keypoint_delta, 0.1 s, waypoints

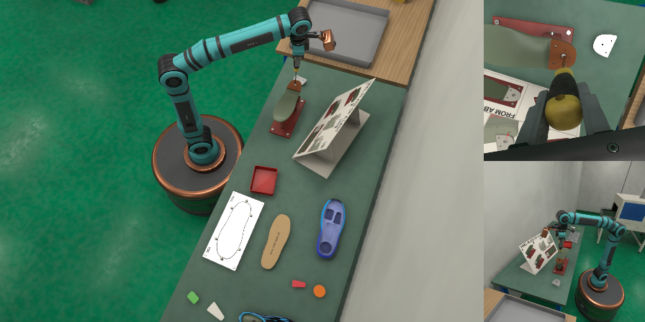R 129 1261 1078, 2 100 1, 5 -1 100, 31. Base. Camera 1588, -8 90 43, 100 9 0

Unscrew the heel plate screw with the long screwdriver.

R500500502478499513521500479 B500500500
